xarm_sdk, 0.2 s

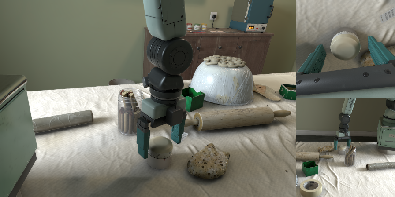R 364 169 54, 0 0 -100, 85 53 0, 94. Camera 281 -269 384, 9 90 -43, 100 -8 6
arm.set_servo_cartesian([363.5, 169.1, 54.4, -180.0, 0.3, 122.1])
arm.set_gripper_position(850)

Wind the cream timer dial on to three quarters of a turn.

arm.set_servo_cartesian([363.5, 169.1, 54.4, -180.0, 0.3, 122.4])
